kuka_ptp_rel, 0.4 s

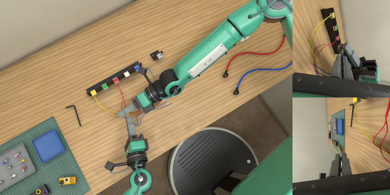R joints 97 7 -120 96 -48 -11 45, 548 231 119, 18 92 -36, 10 -38 -92, 5. L joints 52 76 -84 138 -22 -36 -14, 511 228 116, 85 -44 -27, 10 -36 93, 3. Torso joints 633. Camera 404 248 931, 16 -15 -98, -64 -77 1

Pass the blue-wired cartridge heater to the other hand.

R: PTP_REL {A1 0.67, A2 -0.35, A3 -0.81, A4 0.30, A5 0.96, A6 -0.94, A7 0.02}
R: GRIP(14.6)
L: PTP_REL {A1 -0.12, A2 0.01, A3 -0.01, A4 0.09, A5 -0.14, A6 -0.10, A7 0.04}
L: GRIP(0.4)
